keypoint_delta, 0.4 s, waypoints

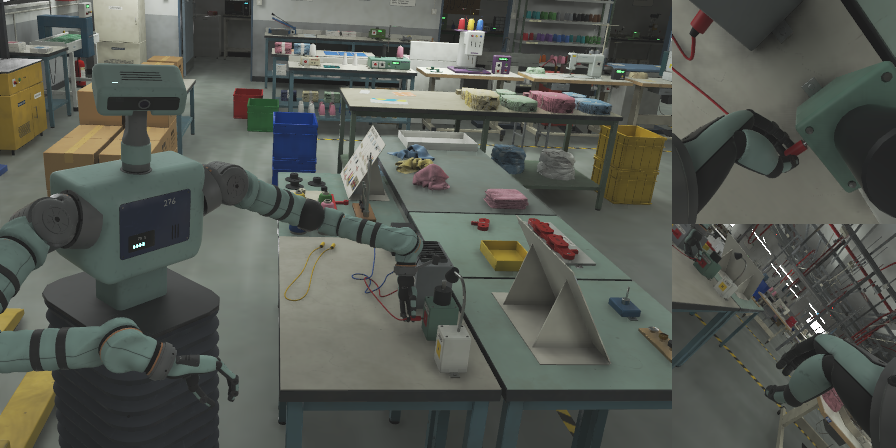R -168 713 1015, 42 90 4, 89 -42 16, 25, tips 12 21 104, 18 59 105, 4 58 105. L 257 860 1638, 16 57 -81, 18 -82 -54, 8, tips 12 -30 104, 18 -51 105, 3 -50 105. Base. Camera 914, 2 34 94, 100 -5 0

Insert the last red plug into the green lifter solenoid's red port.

R500500500504498501496502499t501499500i500500500m500501500 L507499500495507505497493496t501490497i499508497m500503499 B500500500
